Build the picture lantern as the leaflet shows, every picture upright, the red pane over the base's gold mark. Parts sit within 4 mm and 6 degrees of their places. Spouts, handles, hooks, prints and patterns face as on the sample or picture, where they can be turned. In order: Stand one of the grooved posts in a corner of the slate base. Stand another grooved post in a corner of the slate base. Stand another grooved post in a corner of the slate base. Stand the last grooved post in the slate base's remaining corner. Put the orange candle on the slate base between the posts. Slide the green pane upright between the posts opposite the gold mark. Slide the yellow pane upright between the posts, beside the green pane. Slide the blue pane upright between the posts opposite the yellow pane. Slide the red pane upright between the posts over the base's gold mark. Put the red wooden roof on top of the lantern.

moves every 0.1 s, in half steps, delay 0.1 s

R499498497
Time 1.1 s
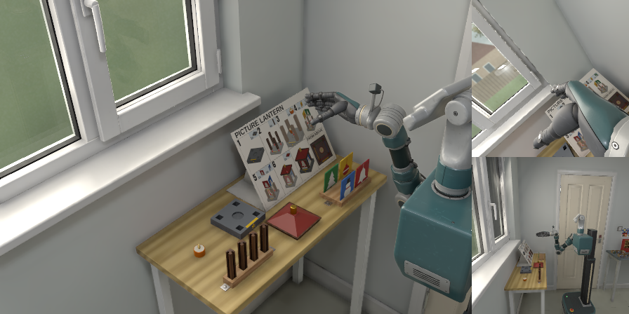C536 R544706588402521500498490599096t515488623i521606624m504606625r487607622l472604602e623775569

Rm500498500
Ri498500500m500481499r500489501l500498501
R501500496i496500500m500456485r500458494l502476507
Ri495500500m502444462r502436467l506446496
Rm502457456r503448447l507438468
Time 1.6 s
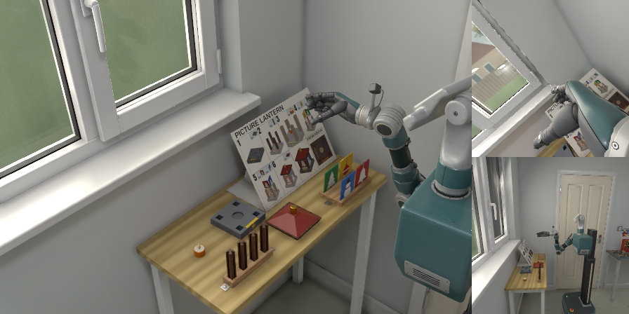C536 R544706588402521500498490599081t515488623i518606624m504563611r488564615l474579609e623775568

Ri498500500m502481468r502476454l504461454
Rm501495486r501496475l502487462
Rm500499494r500500493l500501483
Ri499499500m500500495r500500497l501500495
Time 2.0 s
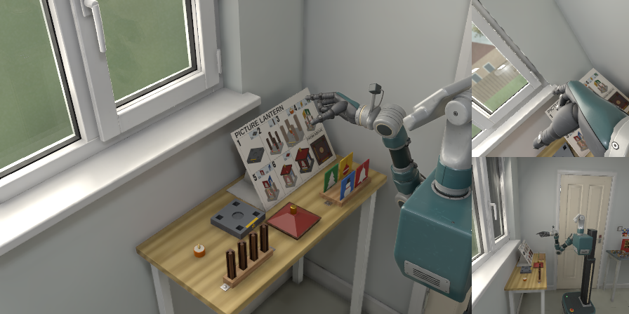C536 R544706588402521500498490599072t515488623i516605624m506543579r490540569l478539563e623775568

R499494497t500506501i499494501l501500498
R501490496t500511501i500489501
R501490496t500512501i500486501r500500499l500500499
Rt500513500i500487500
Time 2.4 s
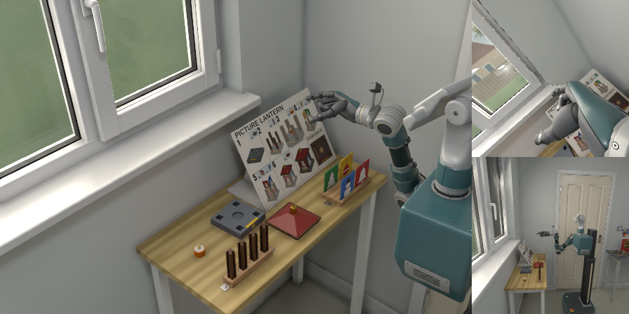C536 R544705588402521500498490599056t515498624i515594625m506544574r490540567l479539560e622774569

Rt500513500i500487500
Rt500513500i500488500
Rt500514500i500487500
Rt500512500i500494500
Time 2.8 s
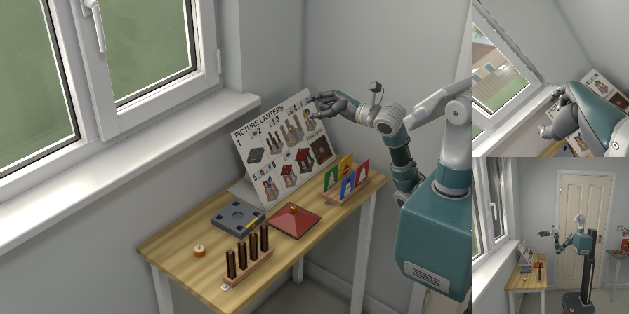C536 R544705588402521500498490599033t515513624i515578625m506544574r490540566l479539560e622774570

Ri500495500
R499498494t500501500i500497500
Rt500502500
Rt501507499i501491499m500500499r500500499l500500499
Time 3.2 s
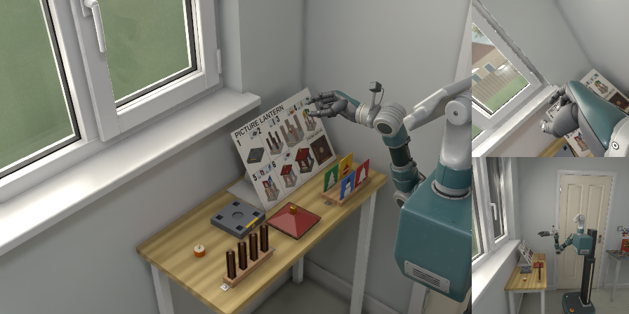C536 R544704588402521500498490599024t515520624i515573625m506543574r490540566l479539560e622774570

Rt500502500i500499500m501500500r500501500l501500500
Rt500506499i500493499m500500499l500500499
R501498496t499497500i499503500m500500501r500500501l501500500
R501492496e503494499
R501482496e504484498
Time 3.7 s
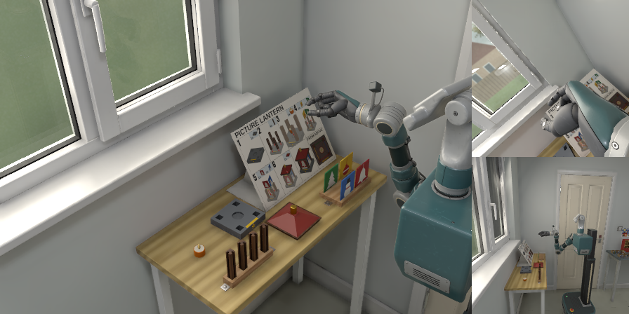C536 R544704588402521500498490599018t515524624i515569625m506543574r490540566l479539559e622774570

R501470496e504472498
R501460496e503462499
R499450497e499452504
R499444497e496448507
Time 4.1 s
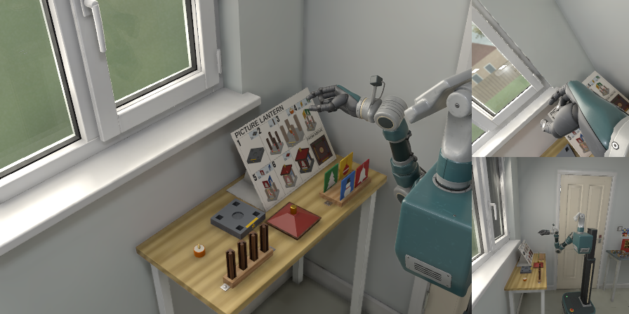C536 R544697587402521500498490599021t515521624i515572625m506543574r490540566l479539559e621766570

R499446497e497450505
R501452496e500456500
R501456496e503458499
R502458497e504460498
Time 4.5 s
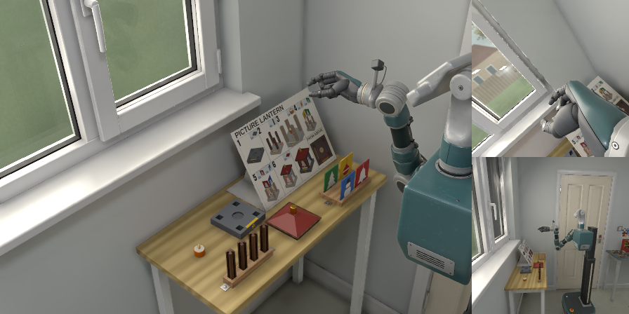C536 R544687588402521500498490599021t515521624i515572625m506543574r490540566l479539559e621755571

R499458497e504460498
R499456497e503458499
R501454496e502458501
R501458496e504460498
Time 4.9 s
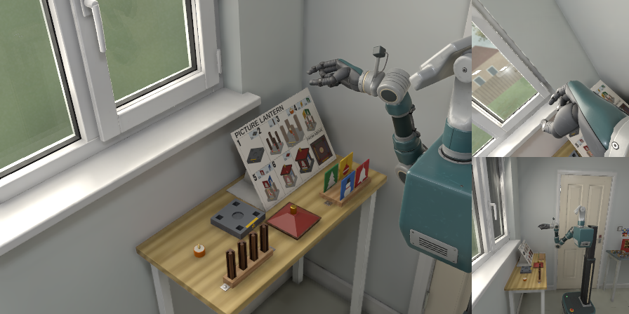C536 R544678588402521500498490599021t515521624i515572625m506543574r490540566l479539559e621746571

R501458496e505462496
R501456496e504458498
R501454496e503458499
R499456497e503458499
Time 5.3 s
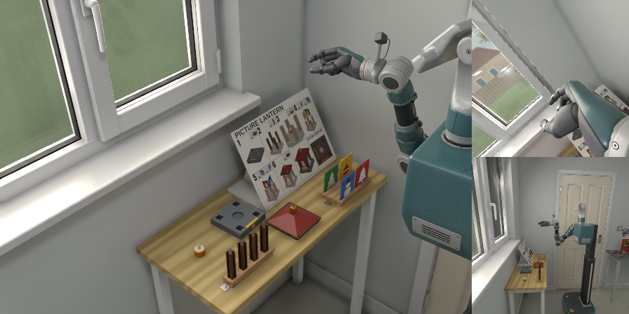C536 R544669588402521500498490599021t515521624i515572625m506543574r490540566l479539559e621737571

R499456497e503458499
R501456496e503458499
R501462496e506464494
R501472496e512472489
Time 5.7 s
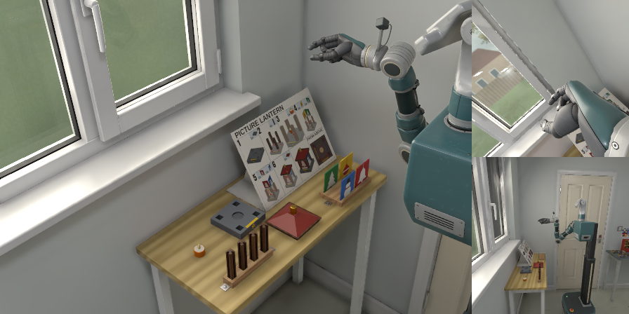C536 R544661588402521500498490599021t515521624i515572625m506543574r490540566l479539559e621731571

R501484496e511484491
hold
hold
hold
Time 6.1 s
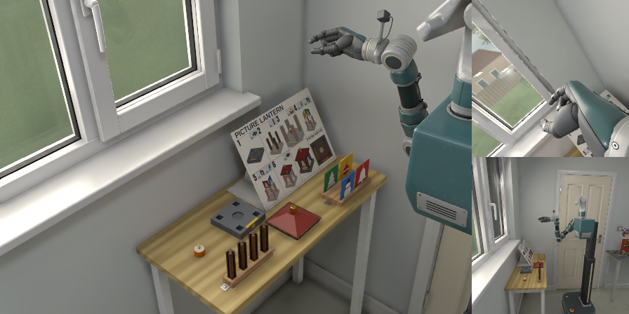C536 R544657588402521500498490599021t515521624i515572625m506543574r490540566l479539559e622727569

hold
hold
B501504500
B504515500
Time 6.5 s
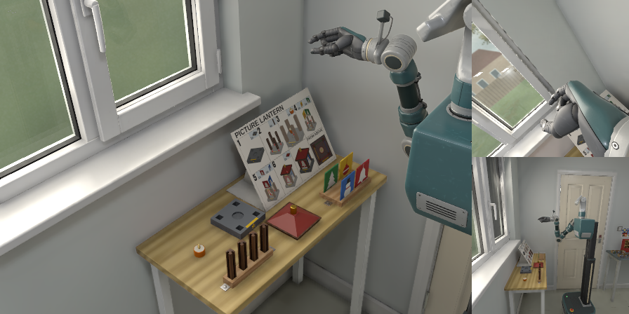C536 R544657588402521500498490599021t515521624i515572625m506543574r490540566l479539559e622727570

B508531500
B512545500
B513552501
B513552501
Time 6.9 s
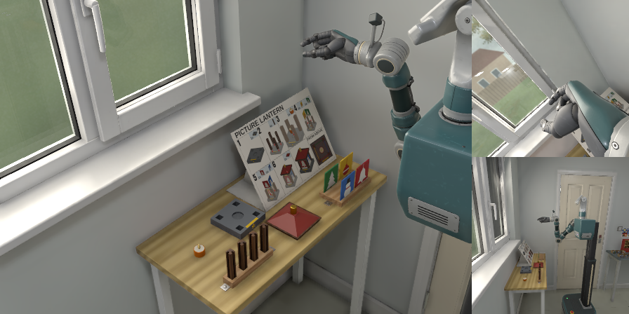C536 R532657579402521500498490599021t515521624i515572625m506543574r490540566l479539559e607726560

B511543500
B507529499
hold
hold
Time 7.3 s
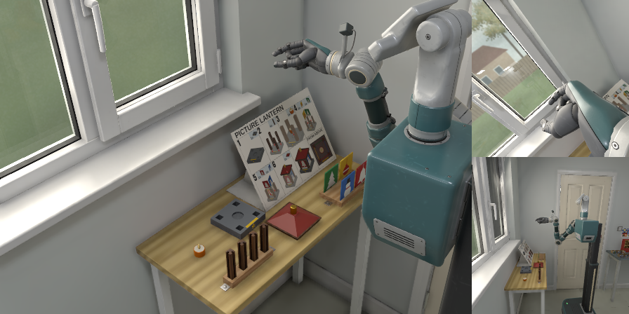C536 R517657569402521500498490599021t515521624i515572625m506543574r490540566l479539559e597727551

hold
hold
hold
hold
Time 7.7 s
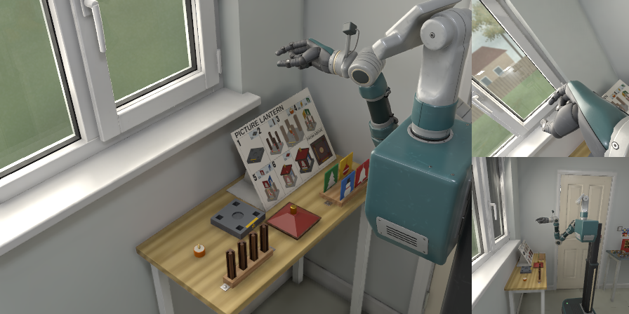C536 R521657571402521500498490599021t515521624i515572625m506543574r490540566l479539559e598727552

hold
hold
hold
hold
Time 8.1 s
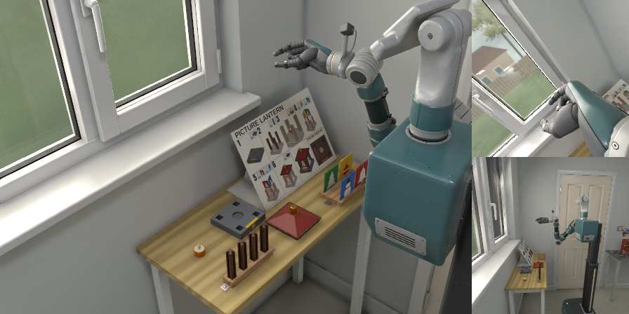C536 R519657570402521500498490599021t515521624i515572625m506543574r490540566l479539559e598727552

hold
R495516489501496488500
R491532484502490475500
R490542483502486468500
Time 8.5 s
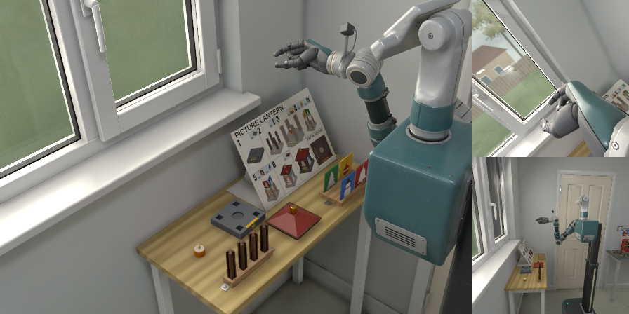C536 R519660569404526498495490599021t515521624i515572625m506543574r490540566l479539559e599725553

R490546483502486465500
R488548482503486463500
R486546481506486463500
R485548480507486464500
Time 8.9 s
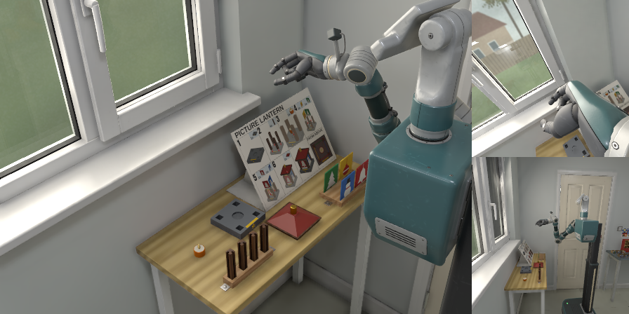C536 R517670566414550489483490598021t515521624i515572625m506543574r490540566l479539559e602721558

R486548478506486466500
R487548479506486466500
R486548481509486465500
R485550480510486463500
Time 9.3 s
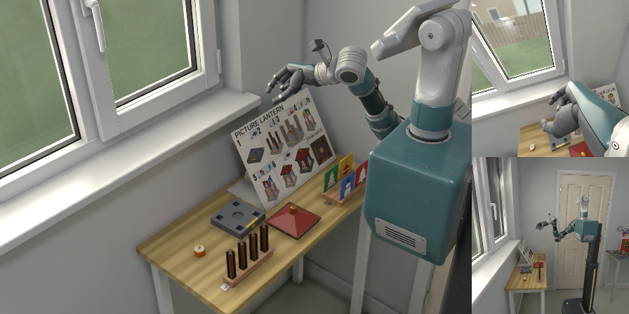C536 R515682562430570485470491595021t515521624i515572625m506543574r490540566l479539559e601717561

R486550478510486463500
R486548478511486466500
R486548478512486467500
R484550477512486467500
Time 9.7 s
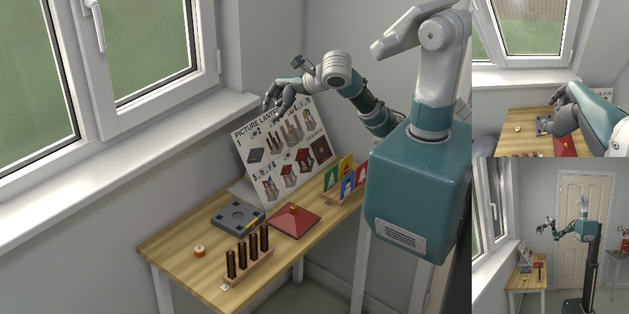C536 R513692559449585484460493591021t515521624i515572625m506543574r490540566l479539559e599714563

R484550477515486467500e489474517
R483550479517486468500e493464522
R485552480517486468500e485474514
R486552478516486470500
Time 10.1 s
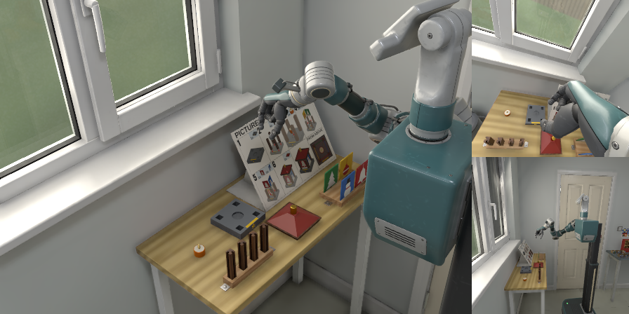C536 R510703555473596490449494586021t515521624i515572625m506543574r490540566l479539559e596709566

R485552476516486470500
R485552476518486469500
R485554476518486469500
R485560476520486470500
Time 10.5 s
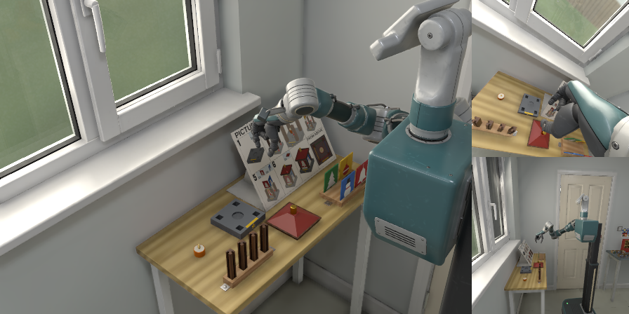C536 R508714551495600501439497580021t515521624i515572625m506543574r490540566l479539559e589708565

R485568476521486473500
R487584479520488475500
R489600481517490478500e491520484
R493610486513492485500e501524484
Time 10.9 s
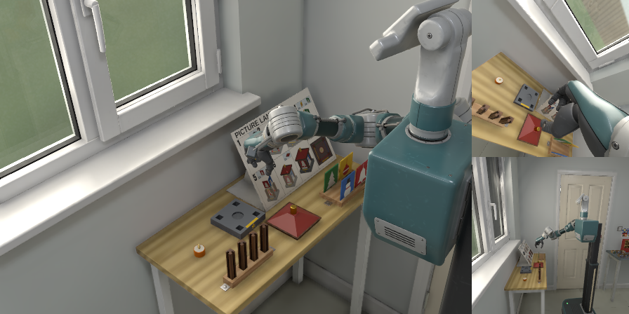C536 R506732547517597517431499572021t515521624i515572625m506543575r490540566l479539559e582711561

R495612489509494490500e510530482
R497608493506496494500e513532480
R497600493504498498500e513530480
R499580494501498498500
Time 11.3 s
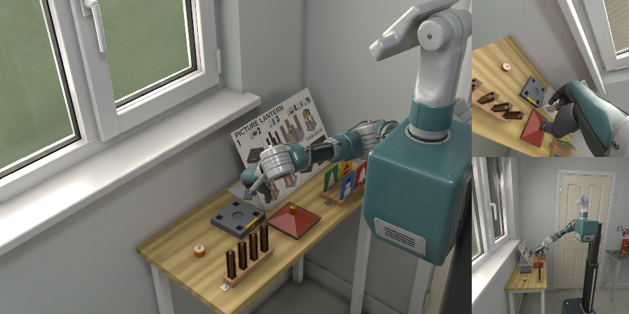C536 R505755546523594524428500569021t515521624i515572625m506543575r490540566l479539559e584717557

R501556496
R499526497
hold
R499498497
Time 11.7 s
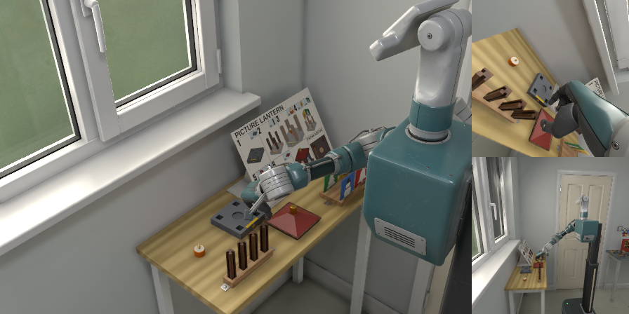C536 R505765545524594524428501569021t515521624i515572625m506543575r490540566l479539559e585719556

hold
hold
R507518497
R511538495
R511548495
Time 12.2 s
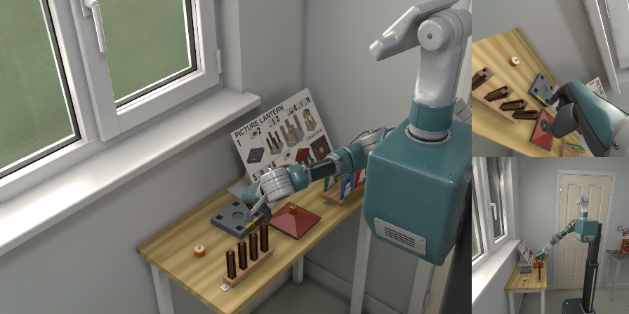C536 R506769545524594524428501569021t515521624i515572625m506543575r490540566l479539559e587721555

R507544497
R504538498
R502530497
R501516496e497498501
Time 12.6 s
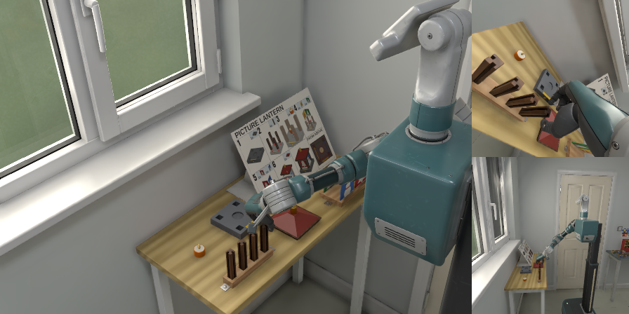C536 R507777545524594524428500569021t515521624i515572625m506543575r490540566l479539559e588723553

Re497496505
hold
hold
R498498499501500498500
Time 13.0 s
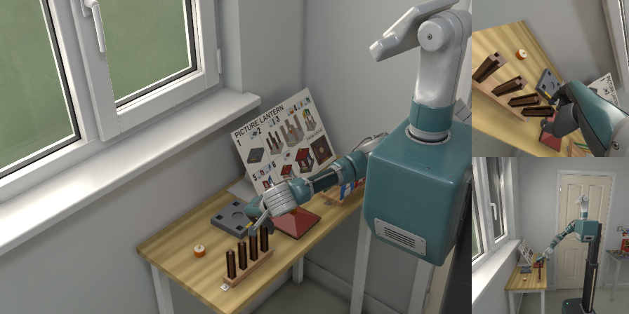C536 R507778545524594524428500569021t515521624i515572625m506543575r490540566l479539559e588723554

hold
hold
hold
R502498497499498502500t500502500i500499500
R501500496497498501500t500504500i500497500
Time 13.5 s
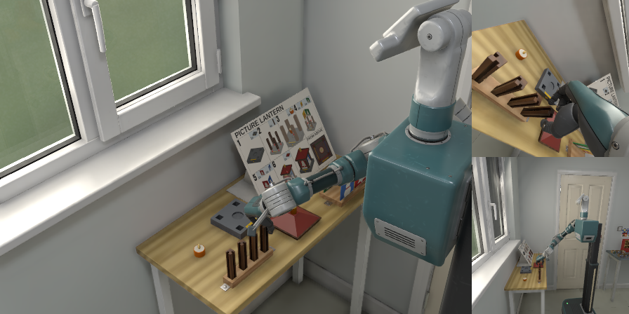C536 R506778545524594525427501569021t515521624i515572625m506543575r490540566l479539559e588723554

R499500497
Rt500504500i500496500
hold
Rt500503500i500497500
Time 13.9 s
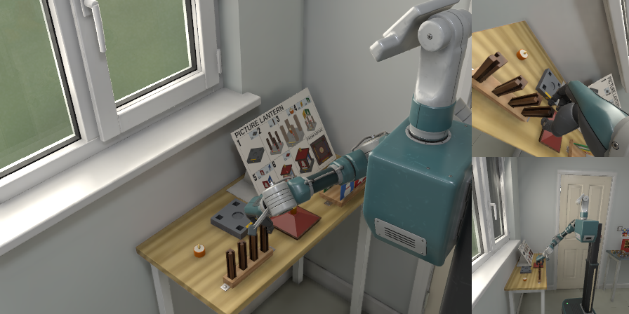C536 R506778545524594524427502568016t515525624i515569625m506543574r490540566l479539559e588723554

Ri500497500
Rt500503500i500497500
Ri500496500
Rt500503500
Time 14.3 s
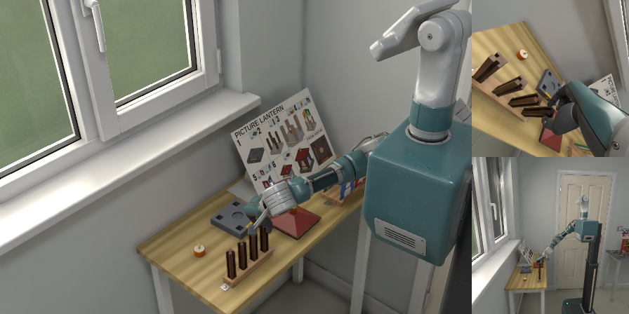C536 R506778545524594524427501568011t515528624i515565625m506543574r490540566l479539559e588723554

Rt500503500i500496500
Ri500496500
Rt500503500i500496500
Rt500503499i500497499m500500499r500500499
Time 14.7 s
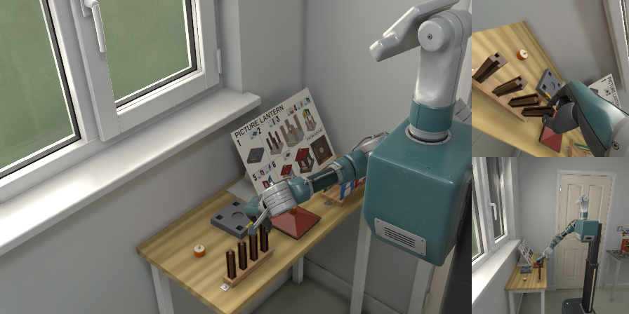C536 R506778545524594524427501568007t515530624i515562625m506543574r490540566l479539559e588723554

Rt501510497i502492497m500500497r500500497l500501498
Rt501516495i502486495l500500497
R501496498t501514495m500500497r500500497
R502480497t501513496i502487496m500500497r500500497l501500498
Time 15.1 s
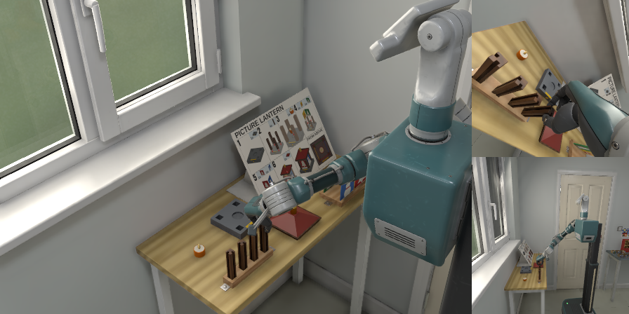C536 R506778545524594524427502568005t515532624i516561625m506544572r490540564l479539557e588723554

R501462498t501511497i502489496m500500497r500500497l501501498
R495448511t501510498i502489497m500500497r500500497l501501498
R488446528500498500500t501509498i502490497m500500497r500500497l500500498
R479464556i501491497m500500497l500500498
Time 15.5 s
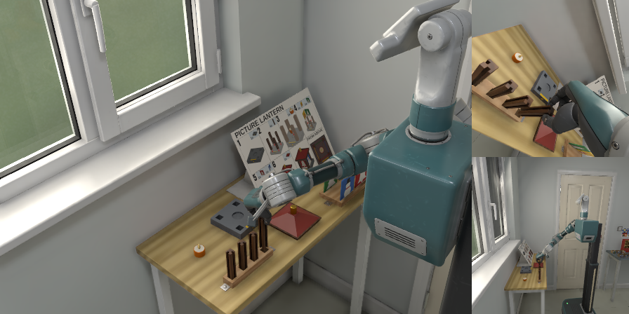C536 R506770547524594524427501568005t515532624i516561625m506544568r490540561l479540555e588721555

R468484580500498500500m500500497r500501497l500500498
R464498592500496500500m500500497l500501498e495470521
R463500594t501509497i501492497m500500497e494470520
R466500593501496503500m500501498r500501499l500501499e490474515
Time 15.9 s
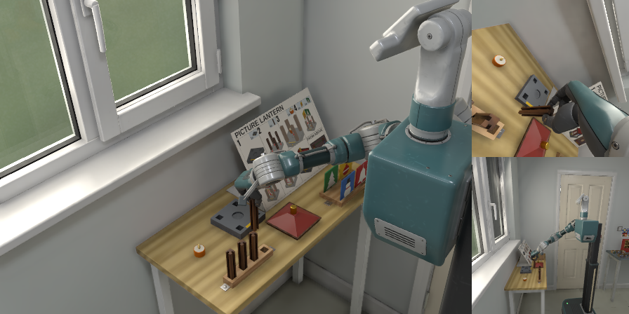C536 R498767566524594524425502566005t515532624i516561625m507544564r490541557l479541552e586714561

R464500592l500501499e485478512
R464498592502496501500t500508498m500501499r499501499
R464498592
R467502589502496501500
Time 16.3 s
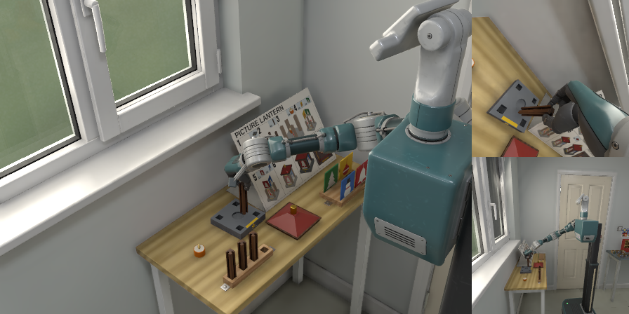C536 R491767586523594524424502565006t515532624i516561625m507545563r490542557l478542551e582709562

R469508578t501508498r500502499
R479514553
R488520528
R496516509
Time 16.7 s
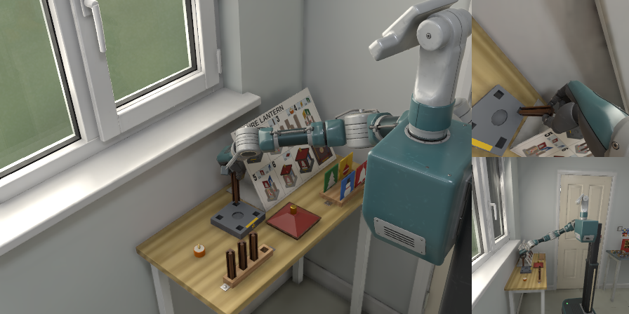C536 R486771599522594525423502564006t515532624i516561625m507545563r490543556l478542551e576708561

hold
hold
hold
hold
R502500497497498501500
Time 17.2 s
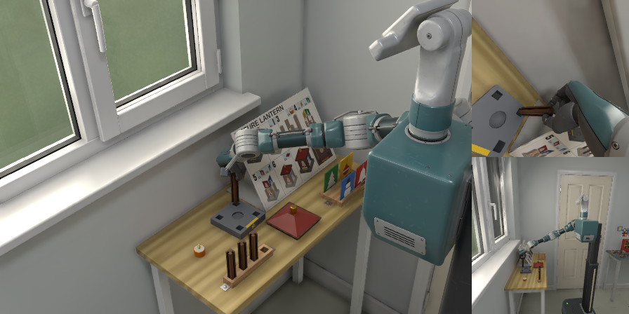C536 R486772600522594525423501564006t515532624i516561625m507545563r490543556l478542551e576708561

R501504498496496499500
R503506499
R501508498498498499500
R502510497
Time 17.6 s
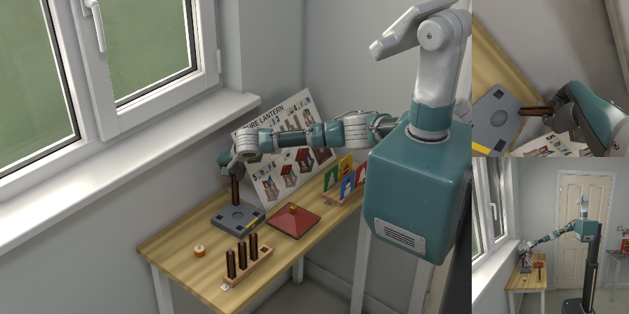C536 R486773600522595523422503562006t515532624i516561625m507545563r490543556l478542551e576708561

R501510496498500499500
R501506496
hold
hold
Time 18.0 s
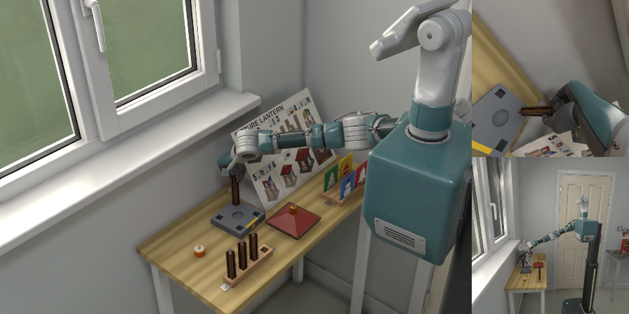C536 R486774600522595523421504562006t515532624i516561625m507545563r490543556l478542551e575709560

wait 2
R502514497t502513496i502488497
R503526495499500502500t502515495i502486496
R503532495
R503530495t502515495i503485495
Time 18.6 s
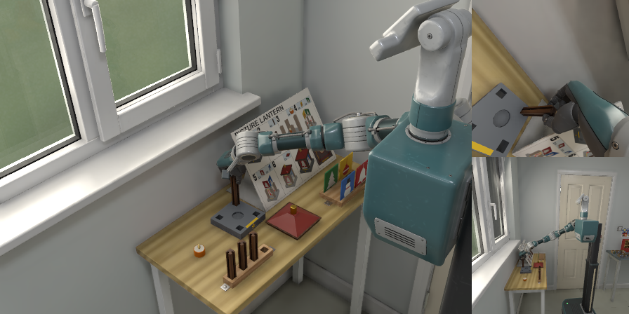C536 R486777599521595522421503562005t515533623i515561625m507545563r490543556l478542551e575710559

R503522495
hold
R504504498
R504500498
